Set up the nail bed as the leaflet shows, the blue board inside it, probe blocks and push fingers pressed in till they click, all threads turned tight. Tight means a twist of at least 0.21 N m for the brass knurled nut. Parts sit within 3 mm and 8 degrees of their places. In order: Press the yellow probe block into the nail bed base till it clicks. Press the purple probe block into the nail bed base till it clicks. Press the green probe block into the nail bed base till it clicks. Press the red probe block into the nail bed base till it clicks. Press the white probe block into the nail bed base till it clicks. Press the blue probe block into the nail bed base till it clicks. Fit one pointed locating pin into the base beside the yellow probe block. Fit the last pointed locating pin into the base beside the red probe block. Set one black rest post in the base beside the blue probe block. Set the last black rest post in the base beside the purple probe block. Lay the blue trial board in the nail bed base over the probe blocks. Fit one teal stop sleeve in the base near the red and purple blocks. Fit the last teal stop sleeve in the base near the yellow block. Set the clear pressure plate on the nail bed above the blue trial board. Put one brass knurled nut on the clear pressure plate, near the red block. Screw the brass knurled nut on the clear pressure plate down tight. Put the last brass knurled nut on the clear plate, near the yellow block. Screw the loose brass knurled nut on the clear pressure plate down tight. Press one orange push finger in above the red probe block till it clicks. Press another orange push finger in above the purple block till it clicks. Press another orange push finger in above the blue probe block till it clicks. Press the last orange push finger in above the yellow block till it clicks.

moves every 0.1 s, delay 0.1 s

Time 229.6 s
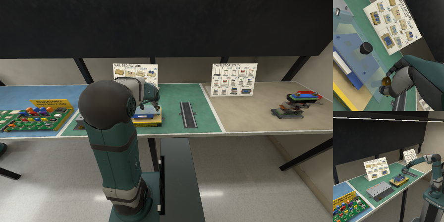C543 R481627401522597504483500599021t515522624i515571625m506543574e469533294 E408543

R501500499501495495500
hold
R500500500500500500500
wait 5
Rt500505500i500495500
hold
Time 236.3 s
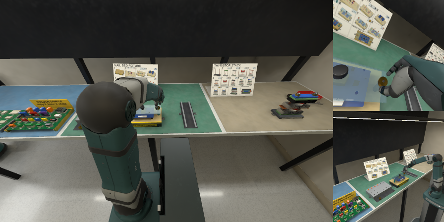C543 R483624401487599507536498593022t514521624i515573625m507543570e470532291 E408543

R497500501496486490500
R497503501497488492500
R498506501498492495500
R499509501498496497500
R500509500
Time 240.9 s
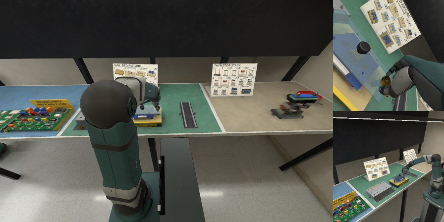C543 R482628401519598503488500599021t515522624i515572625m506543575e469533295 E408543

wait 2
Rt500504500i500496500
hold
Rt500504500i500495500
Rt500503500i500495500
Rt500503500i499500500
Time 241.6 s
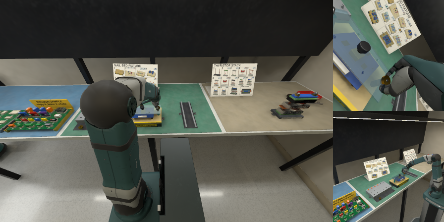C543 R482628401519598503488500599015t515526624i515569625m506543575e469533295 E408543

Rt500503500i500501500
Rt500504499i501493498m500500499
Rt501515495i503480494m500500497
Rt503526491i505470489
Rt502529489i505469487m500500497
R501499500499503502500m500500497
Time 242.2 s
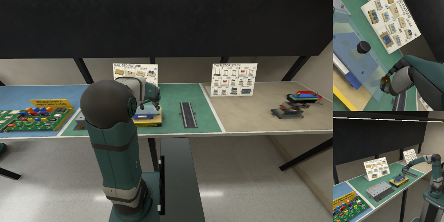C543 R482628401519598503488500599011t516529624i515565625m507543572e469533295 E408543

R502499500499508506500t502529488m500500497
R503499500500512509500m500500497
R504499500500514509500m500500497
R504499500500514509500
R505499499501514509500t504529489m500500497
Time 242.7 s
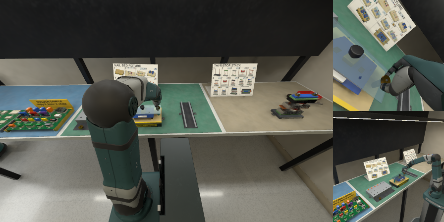C543 R482628401507600500505500600010t514529624i517565625m507544567e470533295 E408543

R506499499501514509500
R506499498502514509500
R506499498502514509500t507529488m500501498
R506500497503514509500
R505500498502512508500
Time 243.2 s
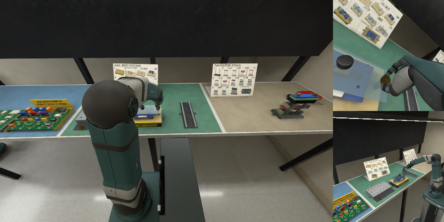C543 R483628401491600503529500596010t512529624i518565625m507544564e470533294 E408543

hold
Rt510529488
hold
hold
Rt512529488
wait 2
R504500498501505503500
R505500497503509506500t513529488
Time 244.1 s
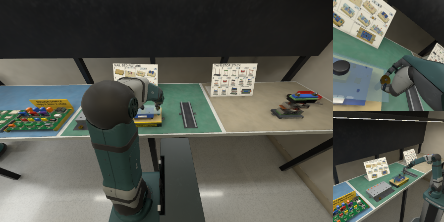C543 R483628401486599505536500593010t512529623i519565625m507545563e470533294 E408543

R505500497504511507500
R505500497504511507500
R505500497503511507500
R505501497503511507500t516529488
R505501497503508505500
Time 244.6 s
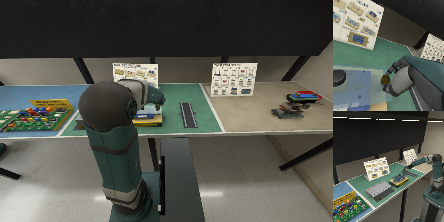C543 R483628401476596515552500586010t510530623i519565625m507545563e470532292 E408543

hold
Rt518529487
hold
hold
R505500497502506504500t519529487
R505500497505510507500
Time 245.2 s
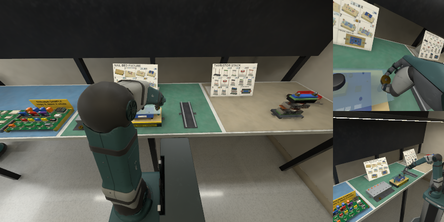C543 R483628401473595518555500583010t511530623i519566626m507545563e470532292 E408543

R505501496507512509500
R505501496507512509500
R505501497505508506500i501468486
hold
hold
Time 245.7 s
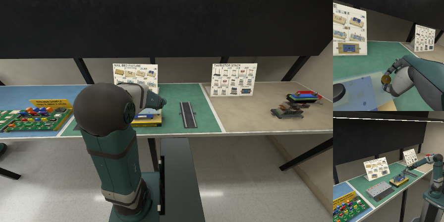C543 R482628400466589531567500574009t509532622i519568626m507545563e469532290 E408543

R505501499500502501500
R502500501t517527489i504469487
R500500501
hold
hold
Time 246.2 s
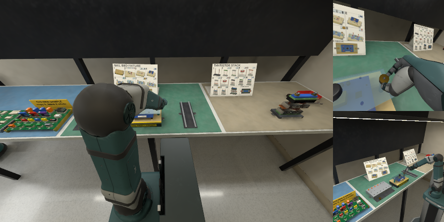C543 R483628400466589532568500573009t514531623i516566625m507545563e469532290 E408543

R499495502t509514496i501484495
R499491502500499499500t499500500i500499500
R499489503498495495500t500498500i501502500
R499489502496490491500t502497500i501504500
R499494503494487489500t503492500i501507500m500499503
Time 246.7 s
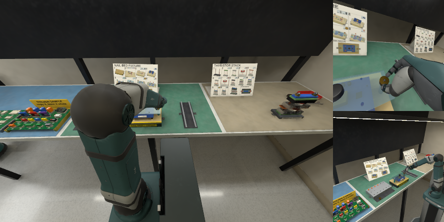C543 R483625400469591528564499576012t513529623i516568626m507545563e469531289 E408543

R499497503494486489500i499505500m500500506
R498498502494485489500t501494501m500499507
R497498501494485489500m500500506
R498498502495485489500m500500505
R498498503495485489500
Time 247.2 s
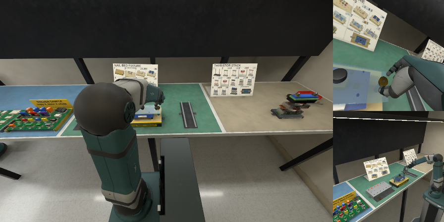C543 R483624400483598512542497591023t515520624i515573626m507543571e469532290 E408543

R497499502495485489500
R497500502495485490500
R498503501495488492500
R498506501496491494500
R499509500498495497500m500500501
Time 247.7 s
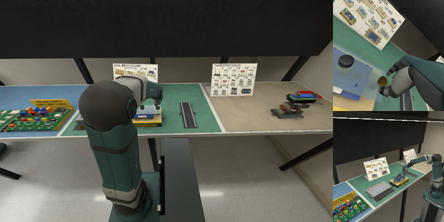C543 R483624401498600501519500598023t515520624i515573626m507544573e470532293 E408543

R499509500
R500506500
hold
R500500500
hold
R498500500t500501500i500498500
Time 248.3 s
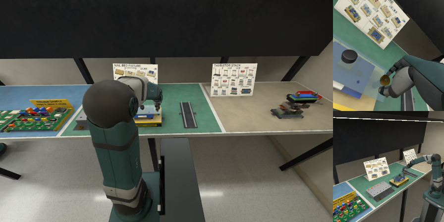C543 R483627401500600500516500599023t515520624i515573626m507544574e470533295 E408543

R491500501500498500500i500499500
R484499500500496500500
R486499490
R493499481
R506499486500502500500
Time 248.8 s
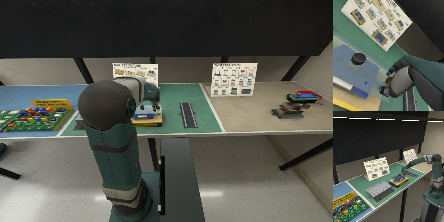C543 R478627398500600500512500599022t515521624i515572626m507544574e469532293 E408543

R516500497500504500500
R523501497500505500500i499492499
R526500494500505500500i499491499
R525500510499504500500i497487498
R516501530i499484498
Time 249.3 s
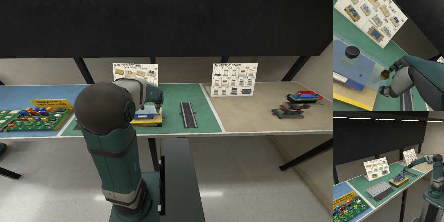C543 R485627396500600501518499598025t515521624i516578626m507544574e469532291 E408543

R499501529500499500500i499494499
R486501512500497500500i499502500
R478498502501495500500i500504501
R476500505501495500500t507505500
R481501498t512507500
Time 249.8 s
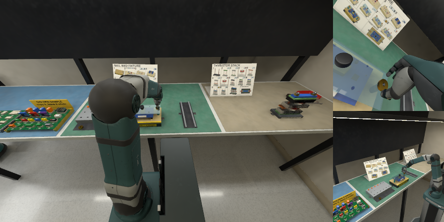C543 R481627406500600500513500599027t502515623i515571625m507544574e470534299 E408543

R488500486500498500500t517513501i500501500
R497500485500495496500t509510500
R502500491500490493500t501501500
R503501497499488491500t498498500
R502501498499487490500
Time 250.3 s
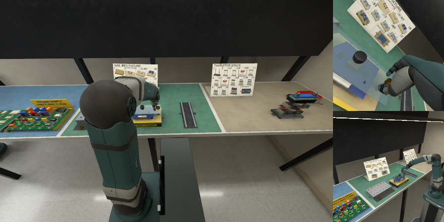C543 R479627401507600500502499600019t518524624i515572625m507544574e469533295 E408543

R503501498500486490500
R503501499501486489500t499499500
R502500499502487489500
R502500499503487490500
R502500498503487489500
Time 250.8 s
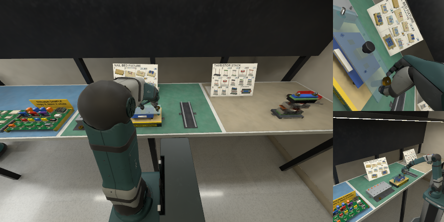C543 R481627400525597506478500598021t516522624i515572625m507544574e469533294 E408543

R502500499503488490500
R501500500502492493500
hold
hold
hold
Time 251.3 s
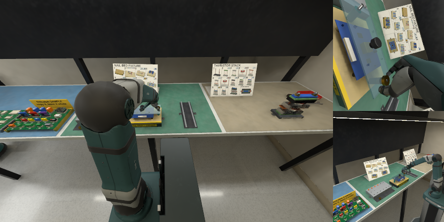C543 R482627400535593513465500594021t515522624i515572625m507544574e468532292 E408543

hold
Rt500505500i500495500
hold
Rt500505500i500495500
Rt500504500i500500499
Rt500504500
Rt500504499i501493499
Rt501511497i502484497m500500497
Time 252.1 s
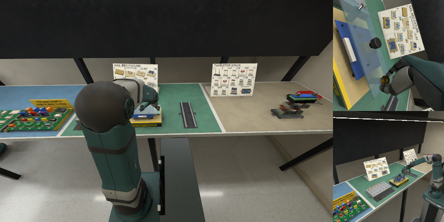C543 R482627400535593513465500594014t516527625i515570625m507544574e468532292 E408543

Rt501513496i502483496
R501500500499503503500t501514496i502484496m500500497
R502499501498508507500i502484496m500500497
R504499502497512509500t501515496i502482495m500500497
R505499502497513510500t501519494i502480493m500500497
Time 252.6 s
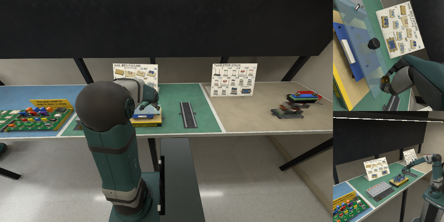C543 R482627401532594510470500595012t516529624i516567625m507544571e469532293 E408543

R505499502498514510500t502522493i503477492m500500497
R506499501499514510500t503526491i503475491m500500497
R508499501499515510500t505529489i504472489m500500497
R508499500499515510500t506531487i504470487m500500497
R506499499500515510500t504528489i505473489
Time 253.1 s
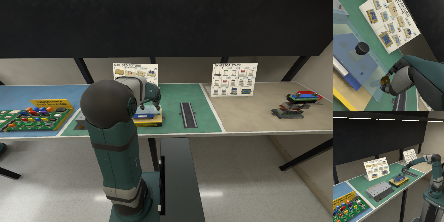C543 R483627401516599501493500600011t515528624i515565625m507544566e470533295 E408543

R505500499501514509500t503529488m500501498
R504500499501511507500t504530487i504471487
R503500499500506504500
hold
hold
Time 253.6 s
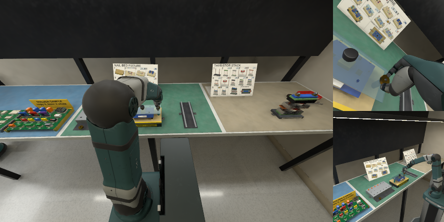C543 R483627401502600500513500599011t514529624i515565625m507545563e470533295 E408543

hold
hold
R503500499500504503500
R503500498501509506500
R503500498501511507500
R504500497502511507500
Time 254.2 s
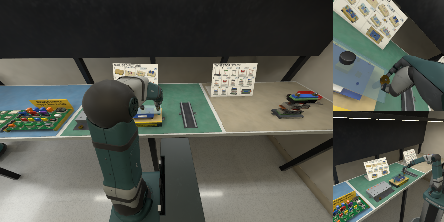C543 R483627401497600501521500598011t513529624i515565625m507545563e470533295 E408543

R504500497502511507500t509530488
R504500497502510507500
R504500497501507505500
hold
hold
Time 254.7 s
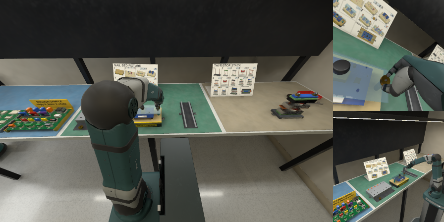C543 R483627401487599505535500594011t510529623i515565625m507545563e470533294 E408543

Rt512530488i505471488
hold
hold
hold
Rt511530488i501470487
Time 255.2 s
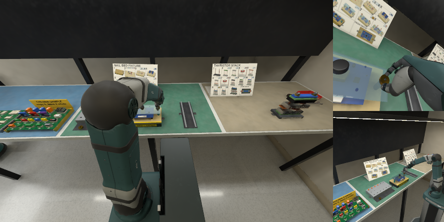C543 R483627401487599505535500594010t513530623i520565625m507545563e470533294 E408543

R501500499500501501500
R502501498501505503500
R504501497502510507500t512530487i505471488
R501500499504512508500
R499500500504511508500
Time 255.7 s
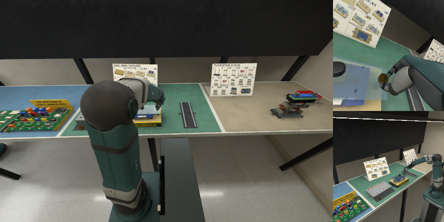C543 R484627400482598509543500590008t516531623i517564625m507545563e470532294 E408543

R498500501503507505500
Rt508528488i502471487
hold
hold
Ri504473488
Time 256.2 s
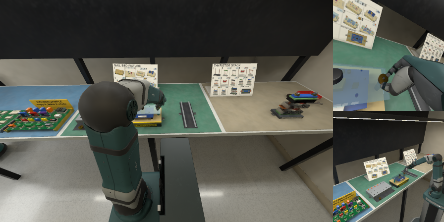C543 R484627400477596514551500586008t515531623i516564625m507545563e470532292 E408543

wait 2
R498495502t505515496i502486496
R498491502t501500500i500499500
R497489502499495496500t500498500i500502500
R496489502498489492500t501497500i500504500
R496494502496485490500t501491500i500508500m500500502
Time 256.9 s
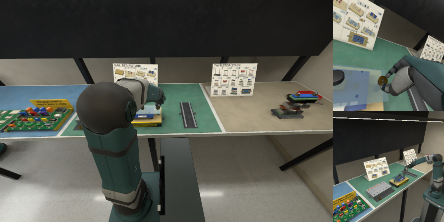C543 R484624400480597511547499589011t514530623i515565625m507545563e470532291 E408543

R497498503496484489500i500506500m500499507
R497498502496484489500m500498508
R496499501496485490500i500501500m499499507
R497502501497488492500m499500505
R498507501498492495500t500500501
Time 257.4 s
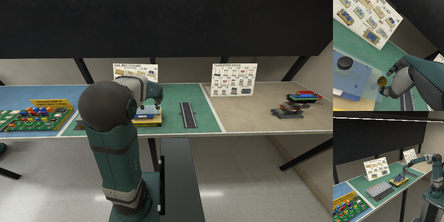C543 R483624401497600501521499598022t515521624i515572625m506543572e470532293 E408543

R499509501499496497500
R499509500
R499506500
Rm500500501
hold
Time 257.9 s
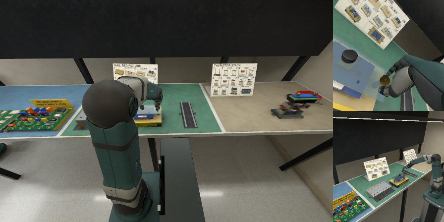C543 R483627401500600500515500599022t515521625i515573625m506543574e470533295 E408543

hold
R491500500500498500500t500501500i500499500
R483500499500496500500
R485500490
R493500482
R506499487500502500500
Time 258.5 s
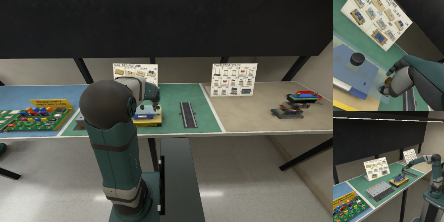C543 R478627399500600500512500599021t515522625i515572625m506543574e469532293 E408543

R516500497500504500500
R523501497500506500500i499493500
R526500493499506500500i498492499
R525500509i497488499
R515501530i499484498
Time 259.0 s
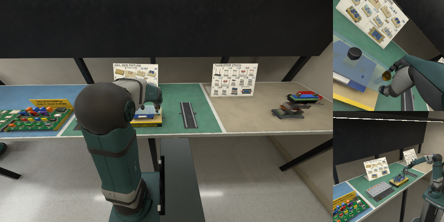C543 R484627396500600500517500598026t515522625i516582626m506543574e470532290 E408543

R499501530500499500500i500494499
R486501512500497500500i500501500
R478498502501495500500i500503501
R476500505501495500500t507505500
R482501499t513507500i500502500
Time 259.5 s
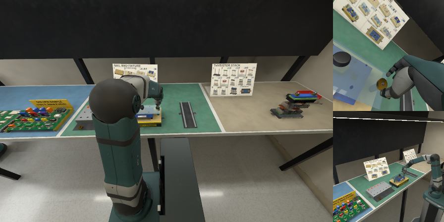C543 R482627405500600499514500599025t505517624i515570625m506543574e470534300 E408543

R491500487500498500500t512512499
R500500484500496497500t505507499
R506500490500492494500t499500500
R508501498499490491500t497498500
R508500500499490492500t497498500
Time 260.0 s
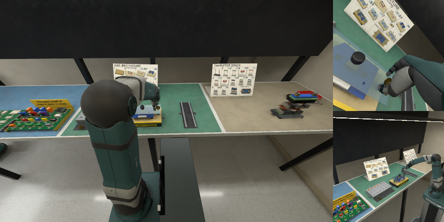C543 R479627401505600500506500600019t518524624i515572625m506543574e469533295 E408543

R505499499500494495500
hold
hold
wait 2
Rt500504500i500495500
hold
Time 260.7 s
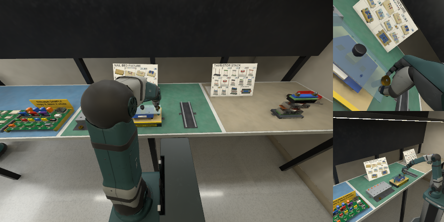C543 R482627401512599500497500600021t516522624i515572625m506543574e469533295 E408543

Ri500495500
Rt499503501i499500500
hold
Rt500504500
Rt500506500
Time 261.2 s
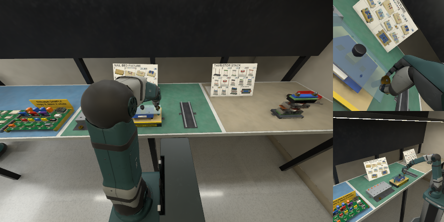C543 R482627401512599500497500600015t515527625i515569626m506543574e469533295 E408543

Ri500499500
Rt500506498i501492498
Rt502517494i503480495m500500497
Rt503528488i505470489
Rt503531487i505469488m500500497
R501500500500503502500t503531487m500500497
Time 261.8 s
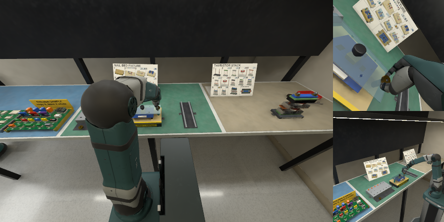C543 R482627401512599500497500600010t516530624i517567625m506543572e469533295 E408543

R502499501500508505500i503469487m500500497
R503499501500512508500m500500497
R503499501501513509500m500500497
R503500500501514509500
R504500500502514509500m500500497
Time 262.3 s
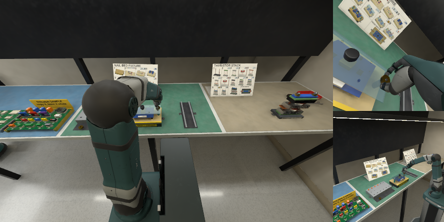C543 R483627401501600500514500599010t515530624i520566626m506543567e470533295 E408543

R504500499502514509500t505532486i500470487m500500497
R505500499503514509500
R505500499503514509500t507531487m500501498
R505500498503514509500
R505501498503511507500t510531487m500501499
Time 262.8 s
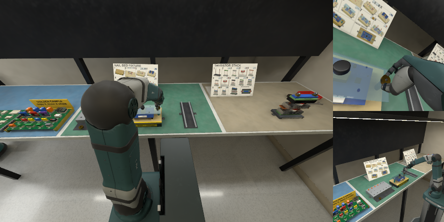C543 R483627401485599506538500593010t512530624i518566625m506544563e470533294 E408543

hold
hold
Rt513531486
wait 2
R505501498501505503500
R505501497503509506500t514532487
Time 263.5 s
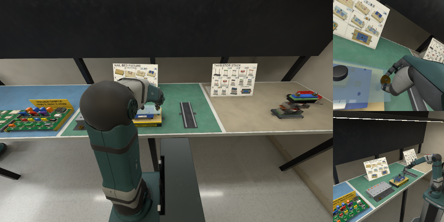C543 R483627401481598510544500590010t511530624i518566625m506545563e470532293 E408543

R505501496504511508500
R505502496504511508500
R506502496505511508500
R506502496505510507500t517532486
R506502497503507505500
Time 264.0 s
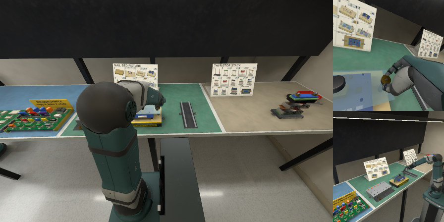C543 R483627400471593521559500581010t510531623i518567626m506545563e470532291 E408543

hold
Rt519531486
hold
Rt520531486
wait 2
R505502497503506504500
R506502496506510507500
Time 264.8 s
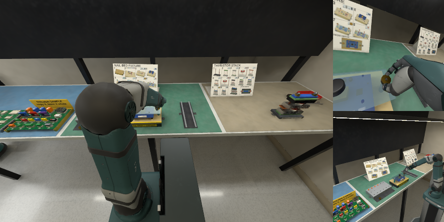C543 R483627400469592524562500579009t509532623i519567626m506545563e470532291 E408543

R506503496508512509500
R506503496508512509500
R502502500506508506500
R500501502t516529487i504471488
hold
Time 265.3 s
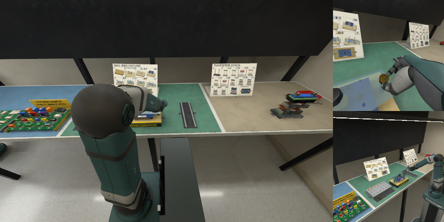C543 R483628399463584539573500568008t514533623i516567625m506545563e469531289 E408543

hold
hold
R500496502t509515495i502485495
R499492503500500499500t500499500i500499500
R499490504498495495500t500498500i500502500
R500489503496491491500t502496500i500503500
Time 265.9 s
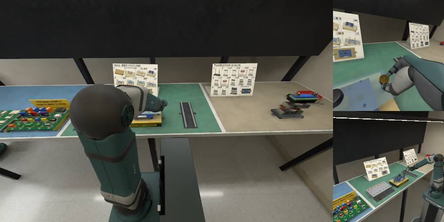C543 R483627399464585539573500569011t512530623i514568626m506545563e469531288 E408543

R499494503494488489500t503492500i500507500m500499503
R499497503494487489500t501491501i500504500m500499506
R498498502493487489500m500500506
R498498502493486489500m500500506
R498498502494486489500t501499500m500500506
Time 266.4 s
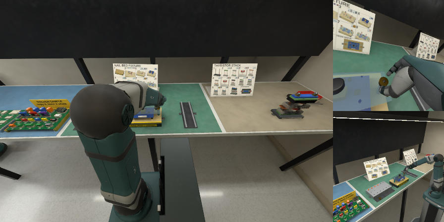C543 R483624400474594522556496583022t514521624i515573625m506544569e469531288 E408543

R498498502494486489500m500500502
R497498502494486489500m500500502
R497499502494486490500m500500502
R498500502494486490500
R498500502495486490500
